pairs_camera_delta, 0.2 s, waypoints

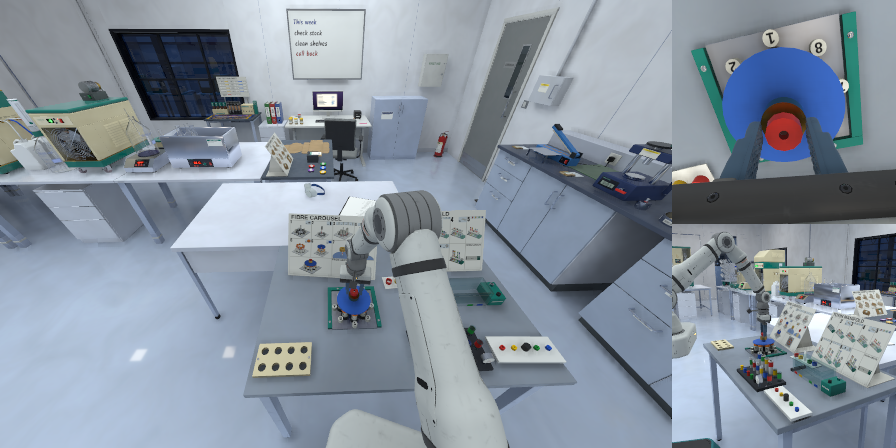R 71 262 877, 0 80 60, -100 -5 8, 39. Base. Camera 857, 0 -80 -60

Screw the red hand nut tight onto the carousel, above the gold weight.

position x=+0 y=+0 z=+0 rotation rx=+0.0 ry=-0.8 rz=-0.5 | base forward=+0 left=+0 turn_left=+0.0
